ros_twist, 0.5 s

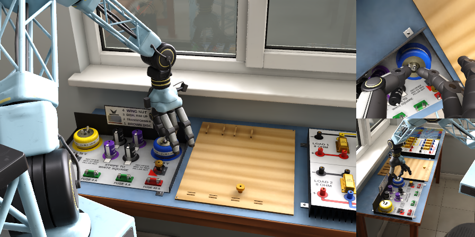R 681 128 73, -1 -3 -100, -39 -92 4, 11, tips 0 -21 176, 30 95 176, 0 13 177, -30 95 176. Base. Camera -294 -512 841, 73 44 -52, 49 -87 -4

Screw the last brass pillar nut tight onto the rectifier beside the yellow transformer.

twist: {linear: {x: -0.036, y: -0.137, z: 0.056}, angular: {x: -0.01, y: -0.01, z: 1.23}}
gripper: {position: 0.032}
thumb: {thumb_x: 0.000, thumb_y: -0.020, thumb_z: 0.000}
index: {index_x: 0.000, index_y: 0.038, index_z: -0.020}
middle: {middle_x: 0.000, middle_y: 0.026, middle_z: 0.003}
ring: {ring_x: 0.000, ring_y: 0.038, ring_z: -0.020}
cmd_vel: {linear: {x: 0.000, y: 0.000}, angular: {z: 0.000}}
